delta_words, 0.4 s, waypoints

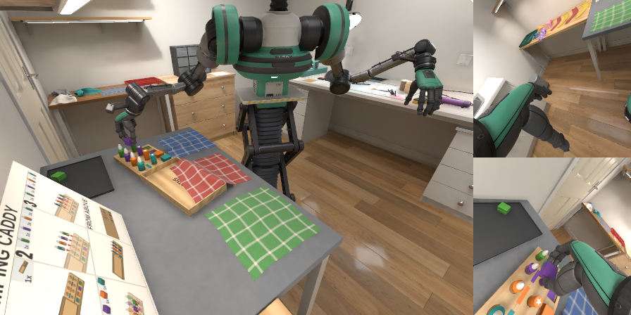R -448 395 808, -1 100 1, -87 -2 49, 29, tips 15 26 124, 24 70 125, 6 70 125, -10 43 56, -22 41 51. L 687 290 834, 0 100 0, 17 0 99, 96, tips 15 12 123, 21 -106 124, 4 -106 125, -13 -107 122, -28 -104 102. Base. Camera 512, -1 52 85, 100 2 0

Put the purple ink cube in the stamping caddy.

R right 39 down 17 away 53 cw 11 close 15t502517495i499492498m499492497r500500500l500500500 L right 0 B500500500
